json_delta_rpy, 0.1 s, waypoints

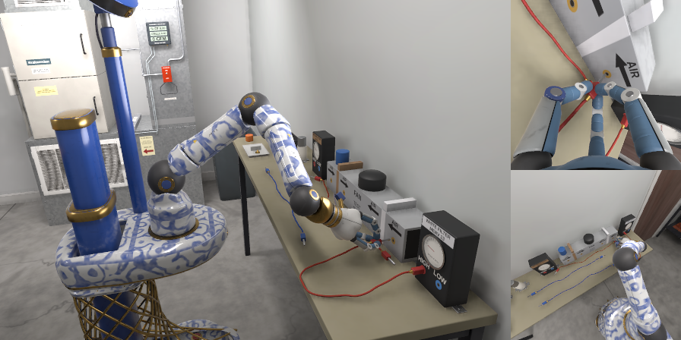R 610 -261 58, 80 6 -59, 36 -84 40, 9, tips 0 -14 147, 6 4 144, -11 10 147. Base. Camera 165 -1058 610, 15 92 -36, 98 -18 -5

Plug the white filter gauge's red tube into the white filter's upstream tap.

{"arm": {"position": {"x": 12.4, "y": -0.3, "z": -0.1}, "rotation": {"roll": -0.1, "pitch": -0.1, "yaw": -0.1}, "grip": 0.00, "thumb": {"thumb_x": 0.0, "thumb_y": 3.5, "thumb_z": -1.6}, "index": {"index_x": 0.7, "index_y": 0.7, "index_z": 0.0}, "middle": {"middle_x": 3.2, "middle_y": -4.2, "middle_z": -1.8}}, "base": {"forward": 0.0, "left": -0.3, "turn_left": 0.0}}
